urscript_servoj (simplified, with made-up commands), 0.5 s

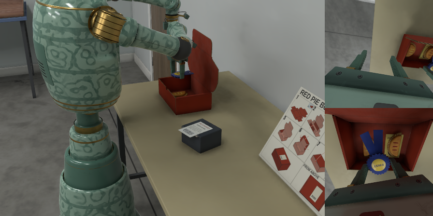R joints 69 4 -79 75 99 -111 99, 465 26 925, 0 0 -100, 9 -100 0, 65. L joints 97 35 -107 69 124 -91 44, 572 277 997, 0 1 -100, -27 -96 -1, 67. Torso joints 391. Base. Camera -444 -1625 1638, 40 81 -43, 89 -46 -2
right: servoj([1.2053, 0.0640, -1.3856, 1.3084, 1.7277, -1.9408, 1.7348])
right: rq_move(105)
left: servoj([1.6916, 0.6178, -1.8729, 1.2013, 2.1684, -1.5867, 0.7648])
left: rq_move(100)
set_torso([0.391])
set_base([0.000, 0.000, 0.0000])

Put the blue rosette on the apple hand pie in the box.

right: servoj([1.1790, -0.1052, -1.3753, 1.0265, 1.6211, -1.8323, 1.6010])
right: rq_move(108)
set_base([0.000, 0.000, 0.0001])
